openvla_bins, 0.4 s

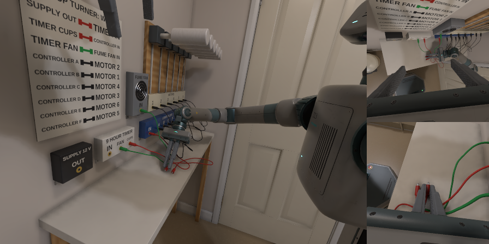R -69 190 731, -26 89 -36, -95 -17 26, 11. L -111 -225 370, -9 69 72, 34 -66 67, 128. Base. Camera 403, 10 -96 -25

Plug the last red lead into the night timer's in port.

123 113 75 128 128 128 1 128 128 127 128 128 128 255 128 128 128
